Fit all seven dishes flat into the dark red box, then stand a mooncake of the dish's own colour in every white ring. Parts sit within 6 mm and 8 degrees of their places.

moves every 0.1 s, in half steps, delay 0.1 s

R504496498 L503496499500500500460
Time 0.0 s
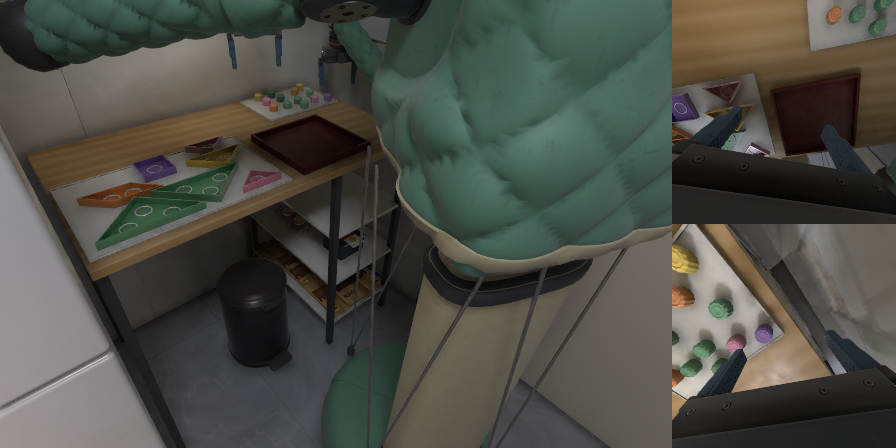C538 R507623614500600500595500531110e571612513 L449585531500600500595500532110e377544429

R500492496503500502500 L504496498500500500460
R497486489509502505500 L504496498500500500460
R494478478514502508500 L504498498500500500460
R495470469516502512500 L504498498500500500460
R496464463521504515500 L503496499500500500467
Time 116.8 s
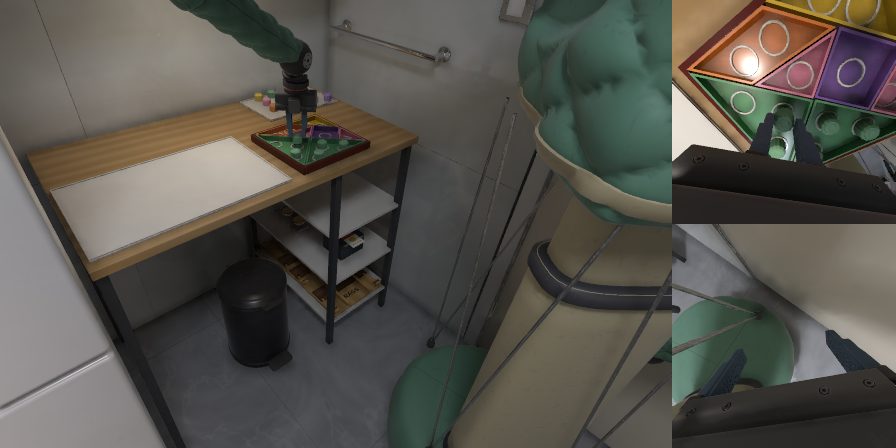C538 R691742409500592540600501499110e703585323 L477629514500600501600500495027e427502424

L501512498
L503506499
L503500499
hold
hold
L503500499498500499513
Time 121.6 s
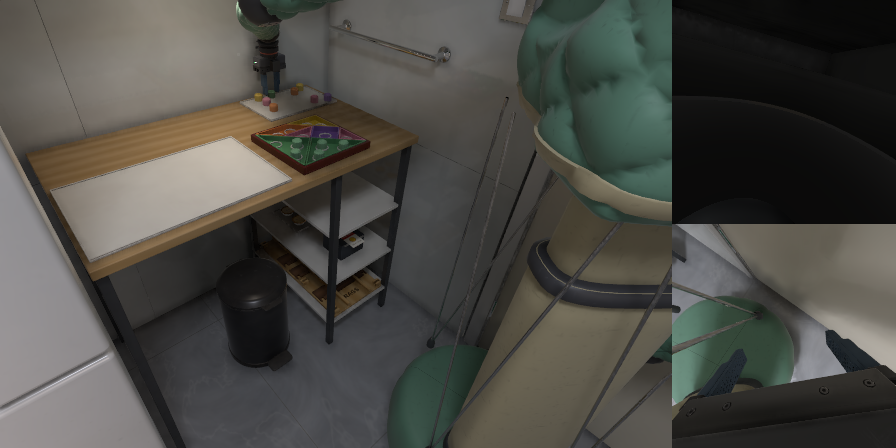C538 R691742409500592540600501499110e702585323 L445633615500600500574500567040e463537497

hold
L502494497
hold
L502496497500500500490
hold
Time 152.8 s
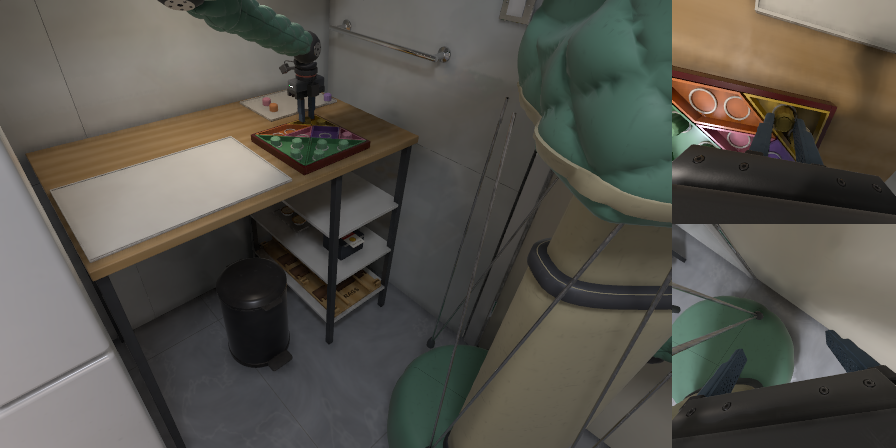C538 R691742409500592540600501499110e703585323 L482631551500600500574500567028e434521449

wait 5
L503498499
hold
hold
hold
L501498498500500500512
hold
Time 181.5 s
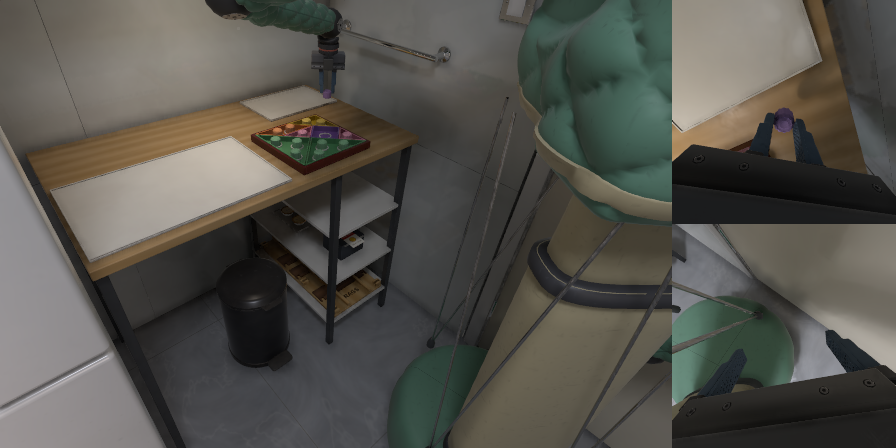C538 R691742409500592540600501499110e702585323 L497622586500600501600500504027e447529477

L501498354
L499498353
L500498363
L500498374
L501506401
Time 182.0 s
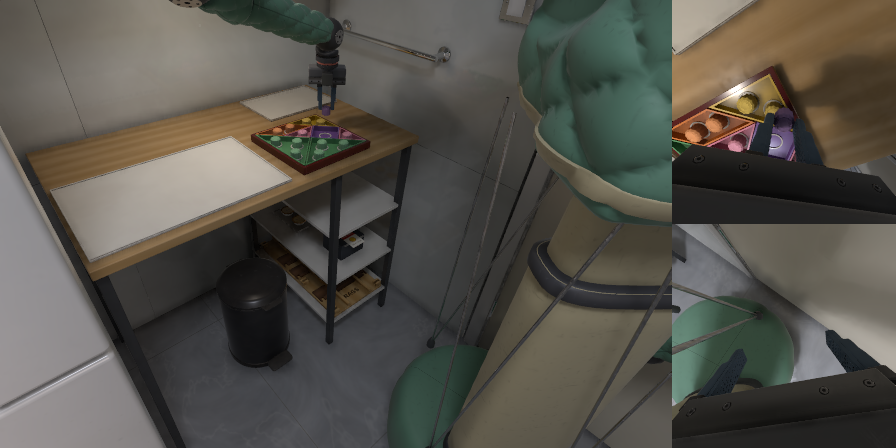C538 R691742409500592540600501499110e702585323 L497622550500600501600500504027e435520452

L500520430
L500522461
L501512482
hold
hold
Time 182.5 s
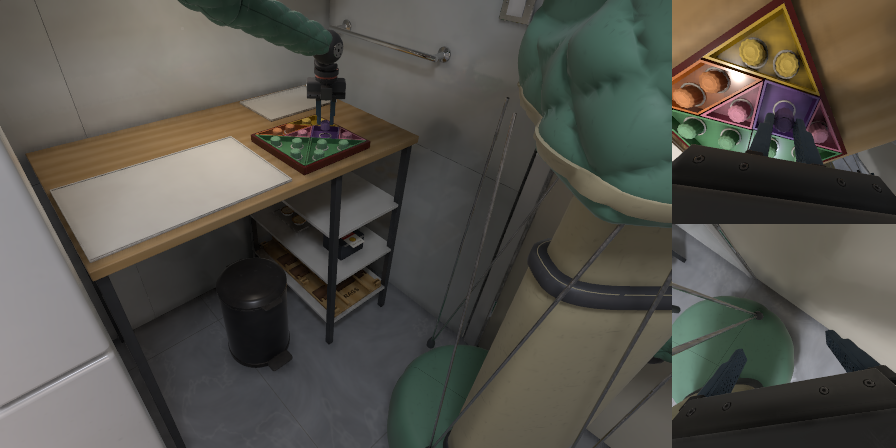C538 R691742409500592540600501499110e703585323 L497626533500600500600500504027e432516442

hold
L502510497
L501524498
L503526499
L503518499
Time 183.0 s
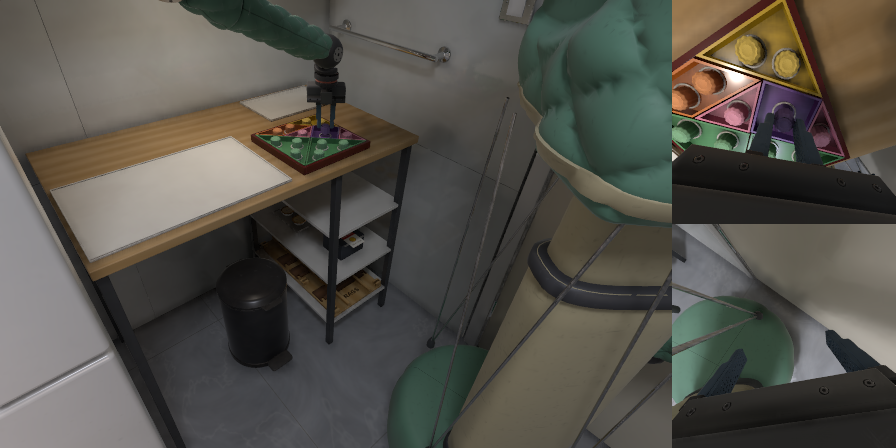C538 R691742409500592540600501499110e702585323 L497629533500600500600500504027e432517443

L501510498
L501506498
hold
hold
L502498497499500502513
hold
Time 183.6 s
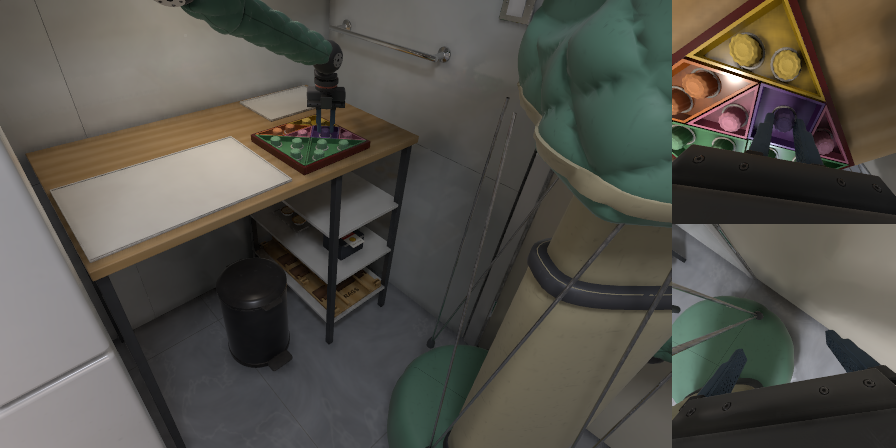C538 R691742409500592540600501499110e702585323 L497632533500600500600500504027e432519444

hold
hold
L503494499
L503478499
L503464499
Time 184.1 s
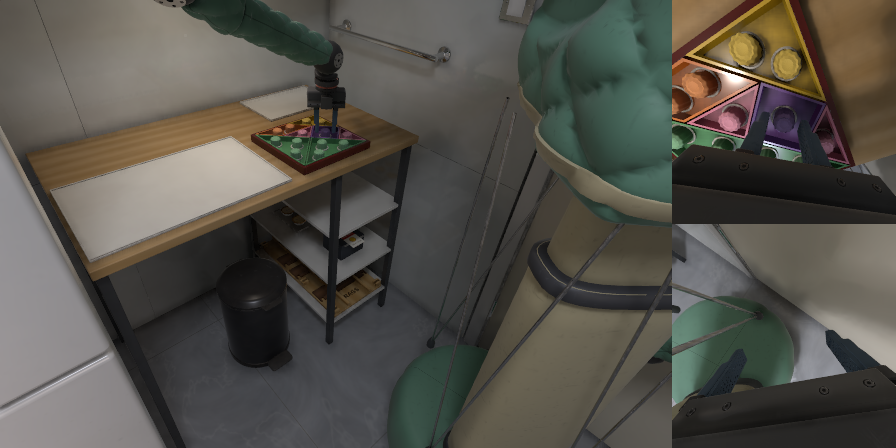C538 R691742409500592540600501499110e702585323 L497633533500600500600500504040e432519444

L501456498
L501456498
L501470498
hold
hold
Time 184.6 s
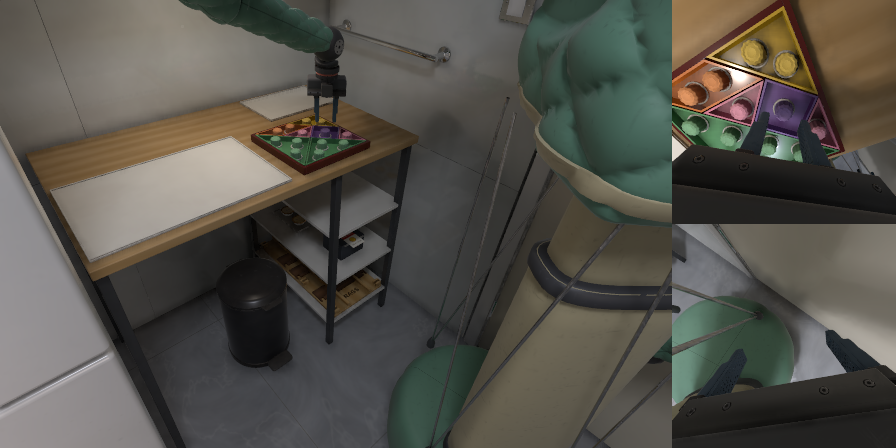C538 R691742409500592540600501499110e702585323 L497624533500600500600500504040e431515442

hold
hold
L497478486500500500540
L491456476500500500540
L483432466500500500540
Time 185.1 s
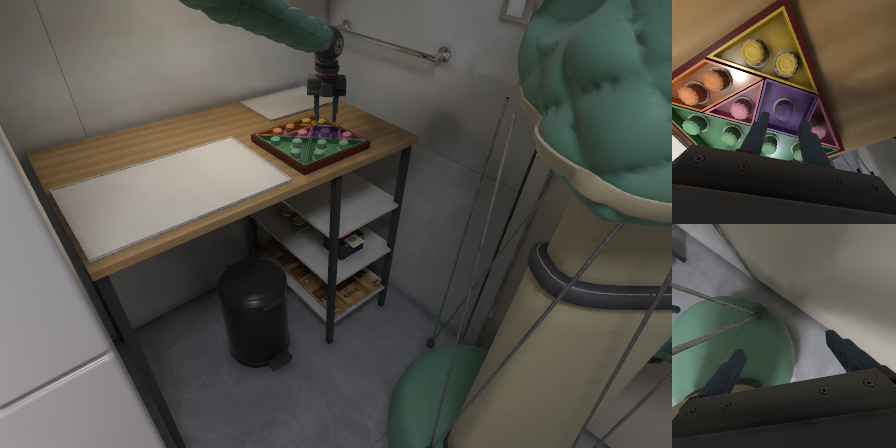C538 R691742409500592540600501499110e702585323 L497623533500600500600500504040e431515441

L481418458500500500540
L477410453500500500540
L478414454500500500523
L480426463
L483438469
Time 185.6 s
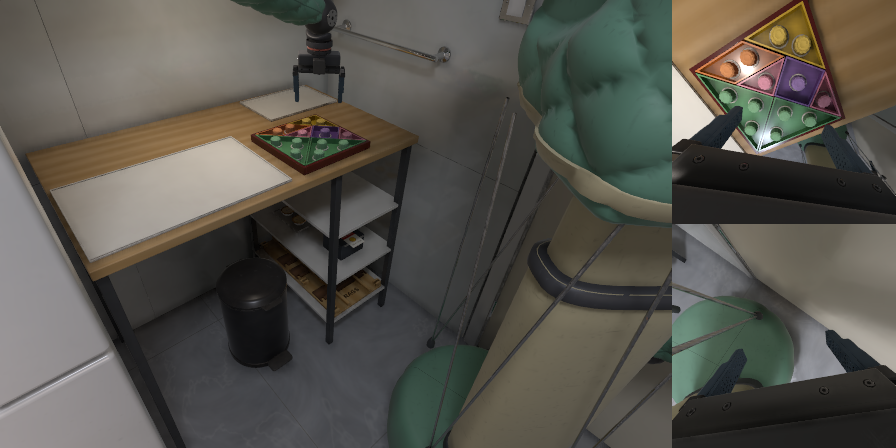C538 R691742409500592540600501499110e702585323 L492603523500600500600500504110e427500427

L490456478
L495468485
L498482492
hold
hold
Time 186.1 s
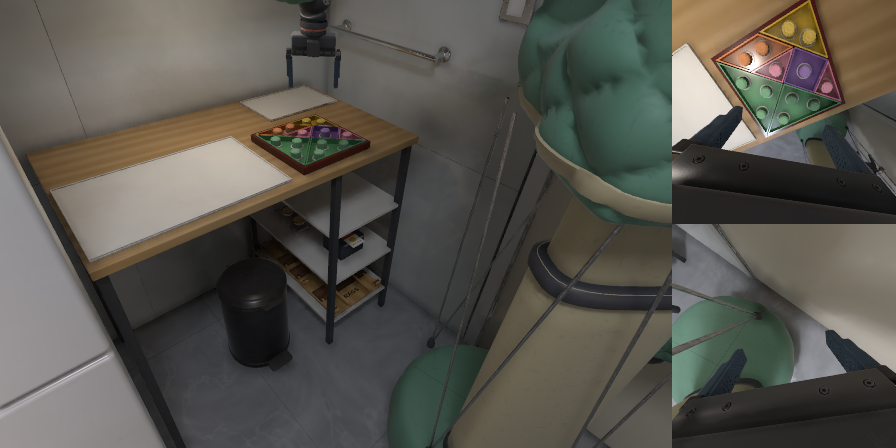C538 R691742409500592540600501499110e703585323 L489593517500600500600500504110e427493418

hold
hold
hold
hold
hold
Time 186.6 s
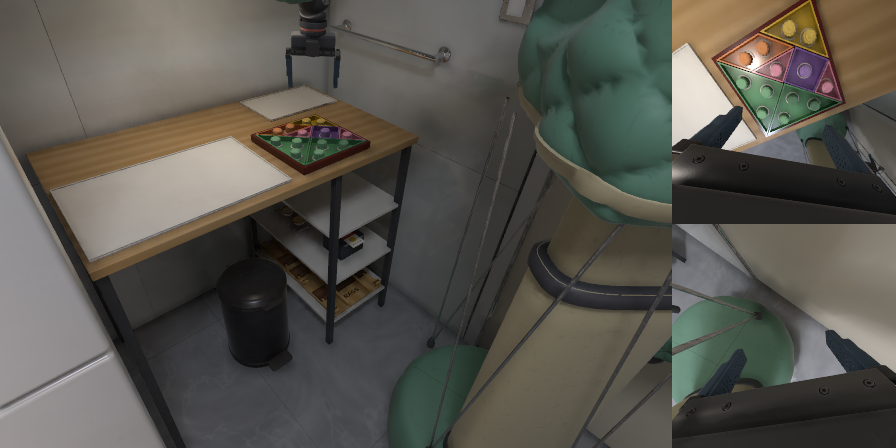C538 R691742409500592540600501499110e703585323 L488592517500600500600500504110e427493418

hold
hold
hold
hold
hold
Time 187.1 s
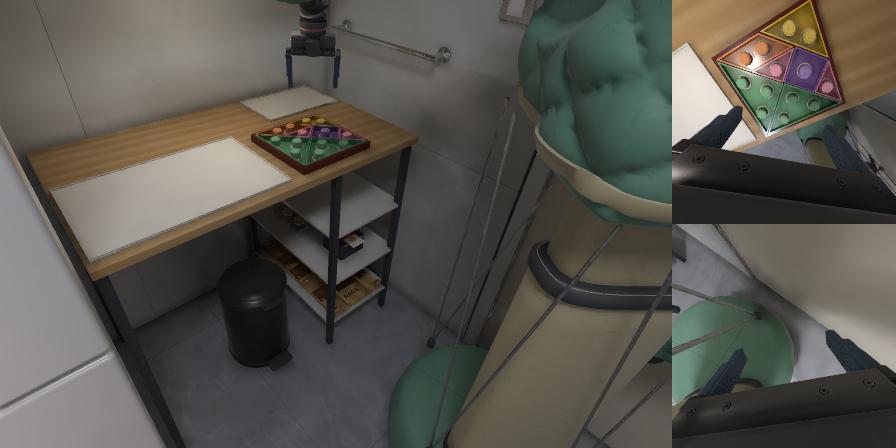C538 R691742409500592540600501499110e703585323 L488592517500600500600500504110e427493418

done
